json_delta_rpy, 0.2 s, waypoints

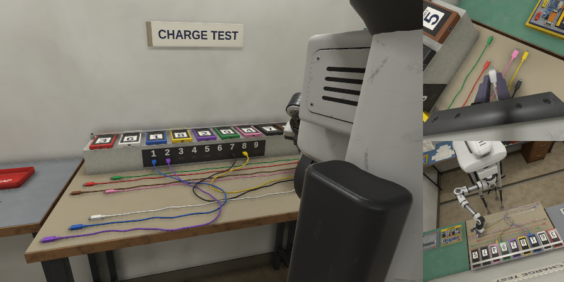R 682 -362 86, 30 -49 -82, -85 -52 0, 15. Base. Camera 54 271 410, 87 -36 -33, -38 -92 0

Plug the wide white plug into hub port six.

{"arm": {"position": {"x": 41.0, "y": 41.9, "z": -0.7}, "rotation": {"roll": 0.0, "pitch": -0.2, "yaw": 15.0}, "grip": 0.00}, "base": {"forward": -0.1, "left": -0.1, "turn_left": 0.0}}
